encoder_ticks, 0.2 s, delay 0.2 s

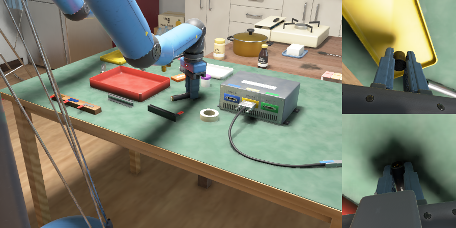R joints -29 31 62 0 -93 35, 550 43 14, 0 0 -100, -10 -99 0, 19. L joints 37 38 61 0 -99 130, 535 564 80, 0 1 -100, -22 -98 -1, 19. Torso joints 648. Base. Camera -174 -927 541, 49 75 -45, 84 -55 0
1721,2399,2750,2050,994,2444,19,2473,2481,2743,2045,923,3529,19,648,0,0,2048

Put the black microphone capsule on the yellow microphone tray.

1721,2399,2750,2050,994,2444,40,2473,2486,2628,2045,1032,3530,0,648,0,0,2048
